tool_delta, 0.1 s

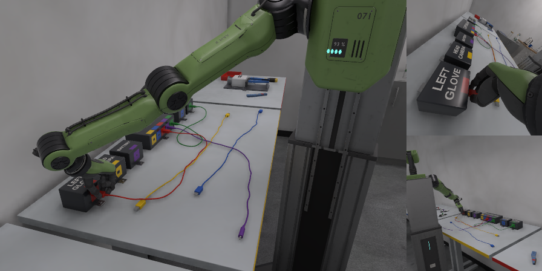R -293 474 663, -5 100 7, 53 -3 85, 9, tips 12 38 123, 25 61 126, 5 63 126, -10 43 56. Base. Camera 517, 0 41 91, 100 1 0

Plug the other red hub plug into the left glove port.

R501499499499502501491t506521491i497484494m501485494r500499500 B500500500
